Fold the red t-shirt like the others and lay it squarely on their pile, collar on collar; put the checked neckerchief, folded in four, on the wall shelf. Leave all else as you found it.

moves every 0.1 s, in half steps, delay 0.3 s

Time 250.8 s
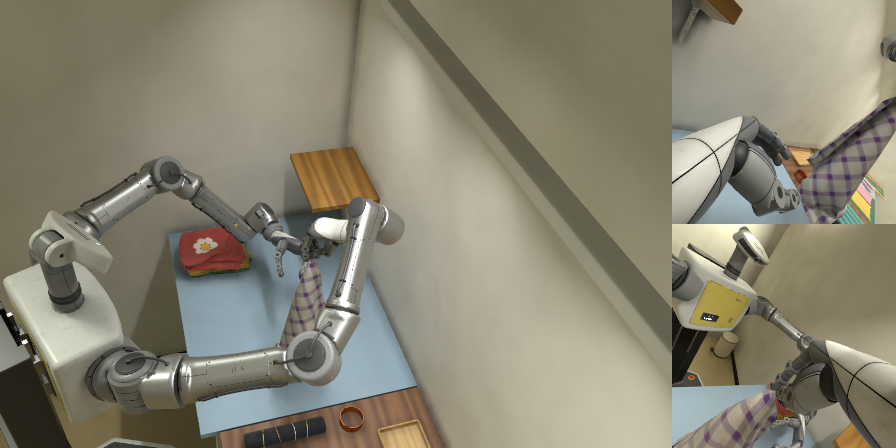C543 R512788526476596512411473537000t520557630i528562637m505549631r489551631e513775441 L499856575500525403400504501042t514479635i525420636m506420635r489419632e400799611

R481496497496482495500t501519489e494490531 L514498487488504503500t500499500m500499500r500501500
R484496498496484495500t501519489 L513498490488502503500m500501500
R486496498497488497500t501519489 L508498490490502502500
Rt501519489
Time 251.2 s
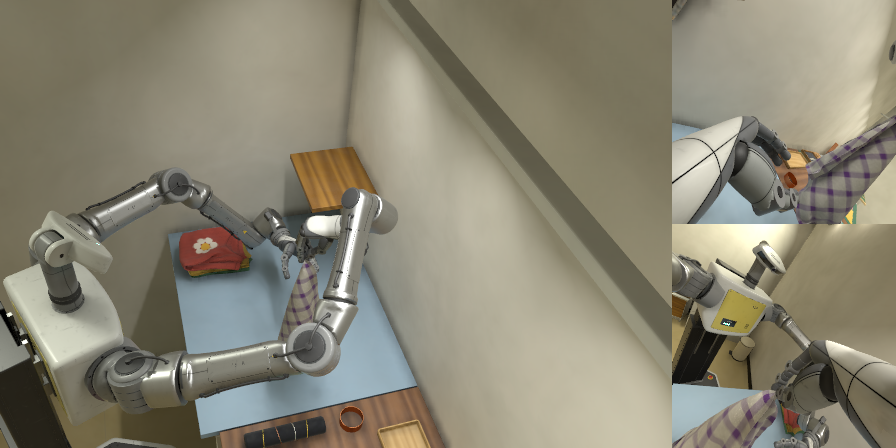C543 R509787526478597506406477523000t520557630i528562637m505549631r489551631e513774446 L503856572496515401400501504041t514478635i525421636m506421635r489420632e406806606

Rt501519489 L498498496497500499500
Rt501519489
R496498500t501519489
Rt501519489
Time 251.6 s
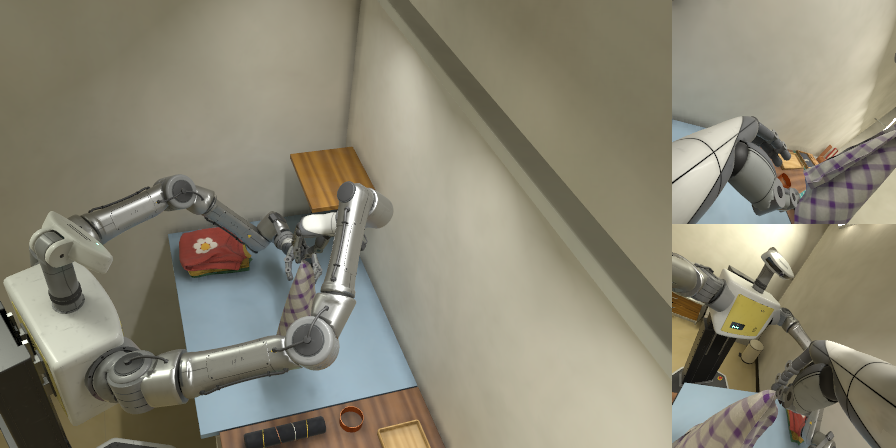C543 R507787525479598503404479517000t520557630i528562637m505549631r489551631e512773449 L505856570494509401400500506040t514477635i525421636m506421635r489421632e409810604

Rt501519489
Rt501519489
R495498498t501519489
Rt501519489
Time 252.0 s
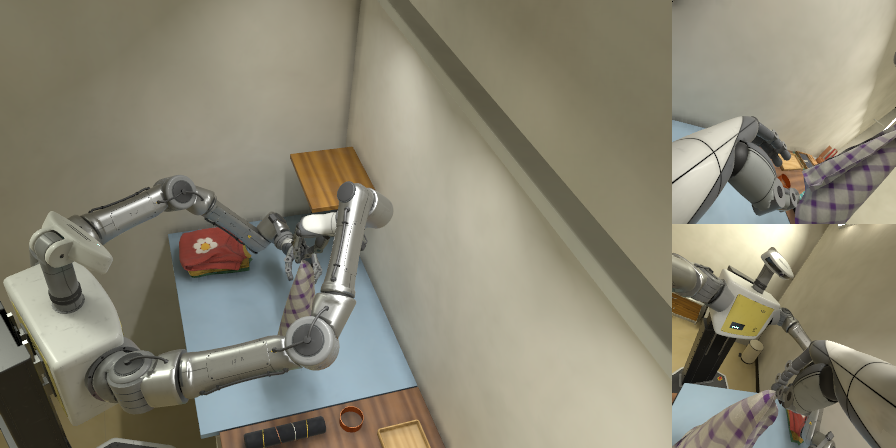C543 R507787525479598503404479517000t520557630i528562637m505549631r489551631e512773449 L505856570494508401400500506040t514477635i525421636m506421635r489421632e409810604

R496498500t501519489
Rt501519489
Rt501519489
Rt501519489
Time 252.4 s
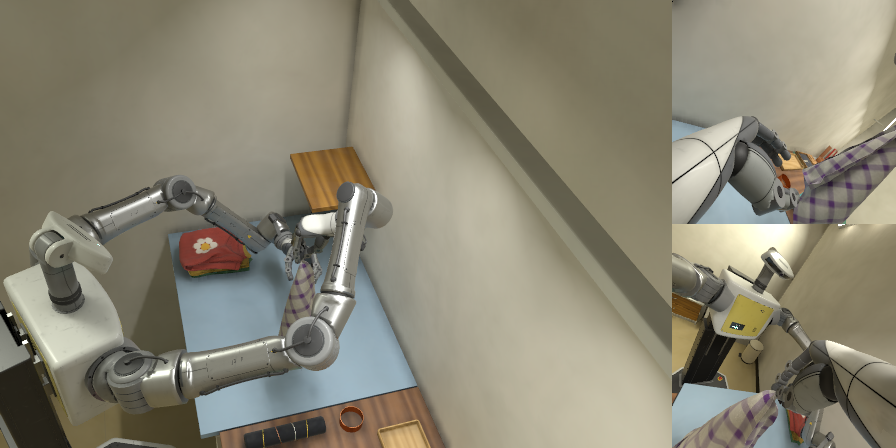C543 R507787525479598503404479517000t520557630i528562637m505549631r489551631e512773448 L505856570494509401400500506040t514477635i525421636m506421635r489421632e409810604

Rt501519489
Rt501519489
Rt501519489
Rt501519489
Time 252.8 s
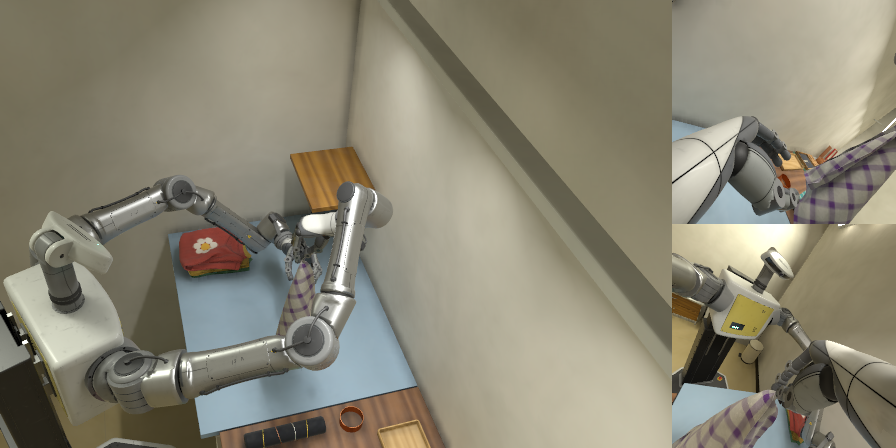C543 R507787525479598503404479517000t520557630i528562637m505549631r489551631e512773449 L505856571495509401400500506040t514477635i525421636m506421635r489421632e409810604

Rt501519489
Rt501519489
Rt501519489
Rt501519489
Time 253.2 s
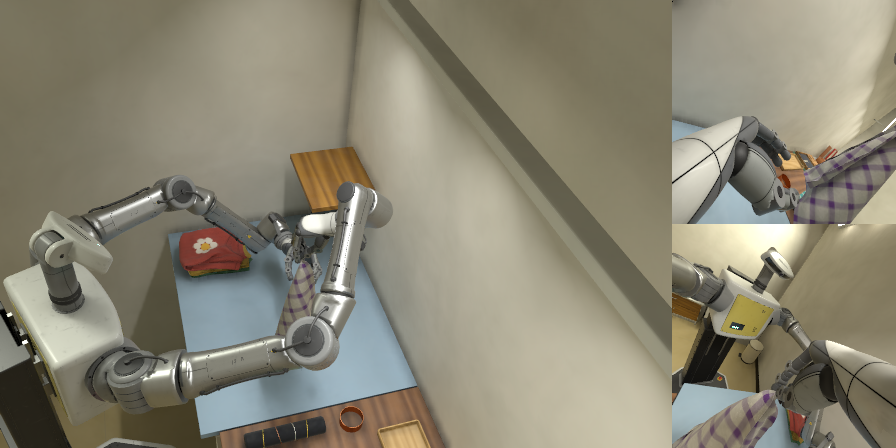C543 R507787525479598503404479517000t520557630i528562637m505549631r489551631e512773449 L505856571495509401400500506040t514477635i525421636m506421635r489421632e409810604

Rt501519489
Rt501519489
Rt501519489
Rt501519489
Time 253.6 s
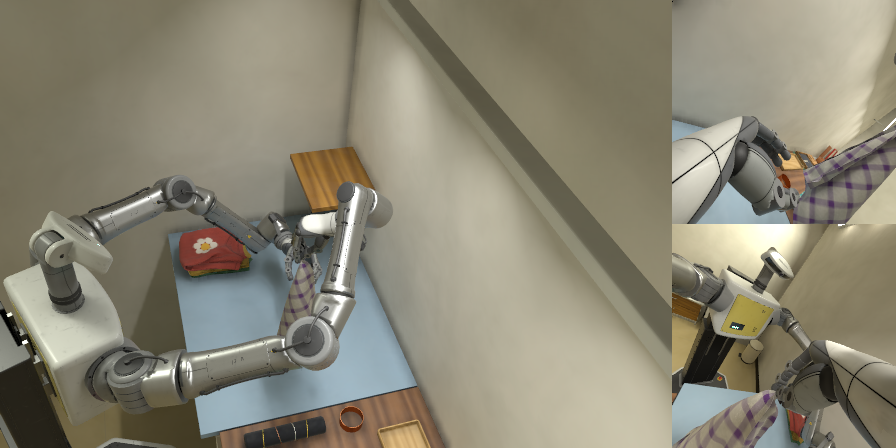C543 R507787525479598503404479517000t520557630i528562637m505549631r489551631e512773449 L505856571495509401400500506040t514477635i525421636m506421635r489421632e409810604

Rt501519489
Rt501519489
Rt501519489
Rt501519489
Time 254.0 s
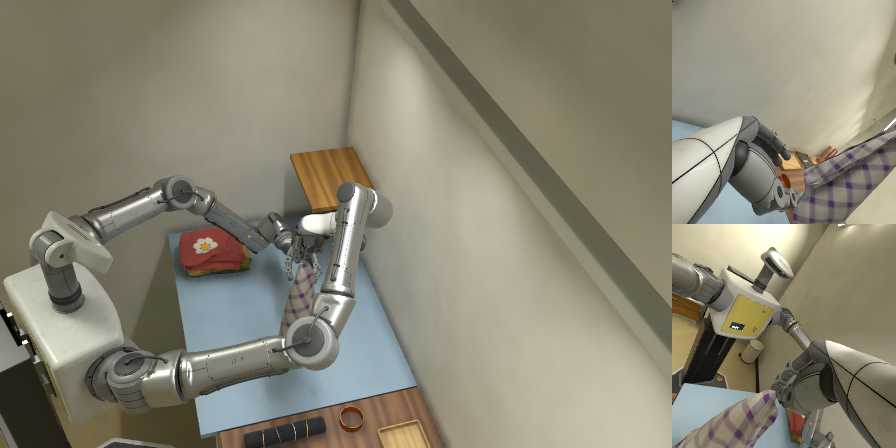C543 R507787525479598503404479517000t520557630i528562637m505549631r489551631e512773449 L505856571495509401400500506040t514477635i525421636m506421635r489421632e409810604

Rt501519489
Rt501519489
Rt501519489
Rt501519489
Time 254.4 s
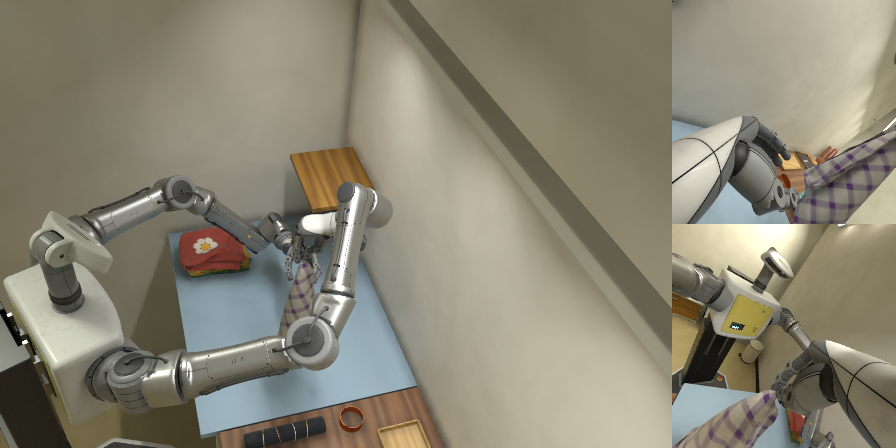C543 R507787525479598503404479517000t520557630i528562637m505549631r489551631e512773449 L505856571495509401400500506040t514477635i525421636m506421635r489421632e409810604

Rt501519489
Rt501519489
Rt501519489
Rt501519489
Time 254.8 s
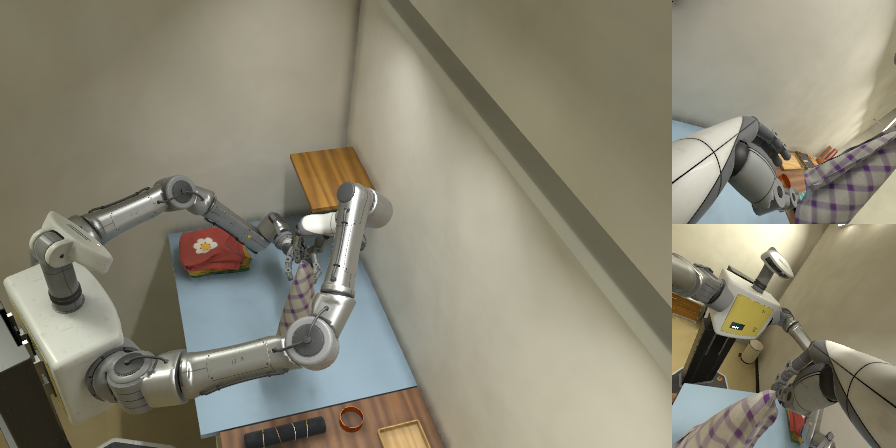C543 R507787525479598503404479517000t520557630i528562637m505549631r489551631e512773449 L505856571494509401400500506040t514477635i525421636m506421635r489421632e409810604

Rt501519489
Rt501519489
Rt501519489
Rt501519489
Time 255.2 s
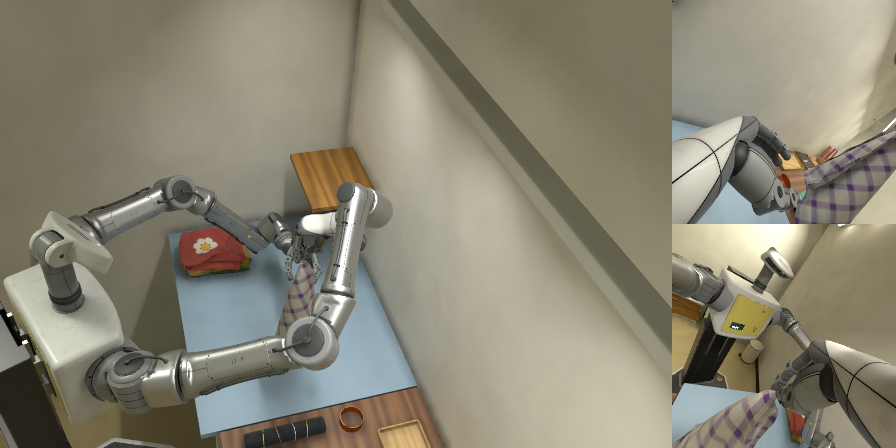C543 R507787525479598503404479517000t520557630i528562637m505549631r489551631e512773449 L505856571494509401400500506040t514477635i525421636m506421635r489421632e409810604

Rt501519489
Rt501519489
Rt501519489
Rt501519489
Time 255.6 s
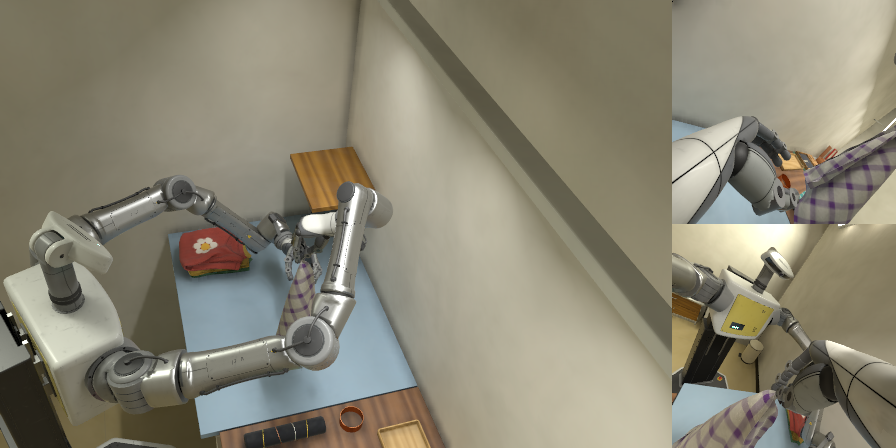C543 R507787525479598503404479517000t520557630i528562637m505549631r489551631e512773449 L505856571494509401400500506040t514477635i525421636m506421635r489421632e409810604

Rt501519489
Rt501519489
Rt501519489
Rt501519489
